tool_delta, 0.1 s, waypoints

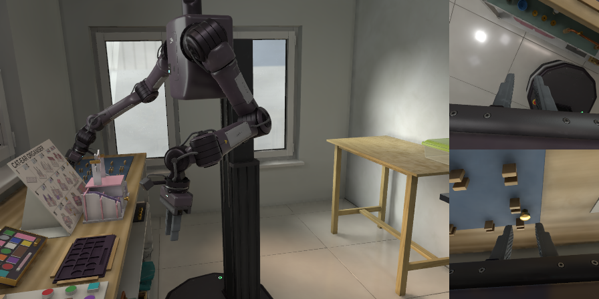R -770 443 1507, -52 85 -9, 17 0 -98, 33. L -156 417 816, -15 99 -9, -50 0 86, 29. Base. Camera 1251, -1 22 97, 100 3 0

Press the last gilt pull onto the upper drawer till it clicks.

R507501511500500500500 L500500500499501500500
